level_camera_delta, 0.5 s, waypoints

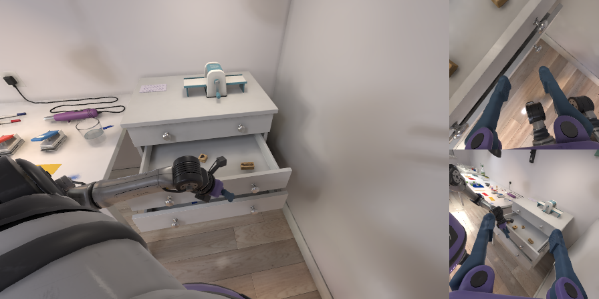R 315 129 182, -78 15 61, 62 4 78, 100. L -11 526 349, 38 87 30, 86 -21 -47, 54. Camera 1242, 0 68 74, 100 0 0

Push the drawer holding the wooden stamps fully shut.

R500500500 L499530505499501499500
